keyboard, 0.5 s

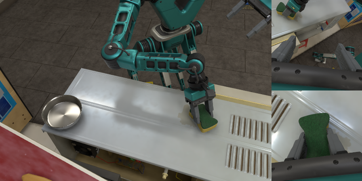R 216 763 495, 20 88 -42, -90 0 -43, 47. L 353 547 742, -71 64 -29, -52 -20 83, 94. Camera 1565, -3 77 63, 100 4 0

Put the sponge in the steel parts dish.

R> d30 w36 x2
